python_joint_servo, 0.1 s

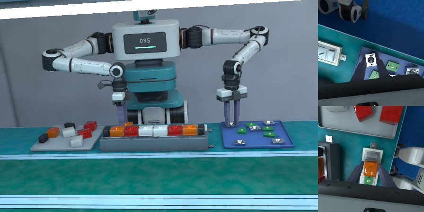R joints 86 35 -101 123 -100 80 2, 342 -109 37, 0 0 -100, -100 6 0, 53. L joints 91 84 -110 121 80 -74 -118, 341 384 20, 1 0 -100, -40 92 0, 33. Torso joints 296. Base. Camera 1877 176 659, -94 -7 -33, -5 100 -7
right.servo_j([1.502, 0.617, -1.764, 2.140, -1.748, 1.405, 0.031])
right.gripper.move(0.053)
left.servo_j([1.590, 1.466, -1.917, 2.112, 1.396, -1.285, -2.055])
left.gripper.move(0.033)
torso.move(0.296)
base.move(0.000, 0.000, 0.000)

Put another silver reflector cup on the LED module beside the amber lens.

right.servo_j([1.520, 0.620, -1.748, 2.149, -1.723, 1.420, 0.032])
left.servo_j([1.606, 1.478, -1.898, 2.127, 1.412, -1.315, -2.057])
left.gripper.move(0.023)
